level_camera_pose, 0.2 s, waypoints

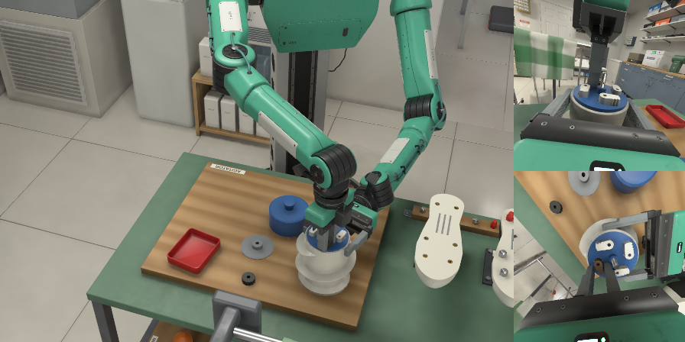R 144 1013 972, 1 100 0, 65 0 76, 20. L 152 1042 1006, -63 0 -78, -78 0 63, 99. Base. Camera 1184, 0 64 77, 100 1 0
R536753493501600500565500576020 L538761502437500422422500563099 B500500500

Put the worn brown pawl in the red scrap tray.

R536753493501600500565500576000 L538761501437501423423500563080
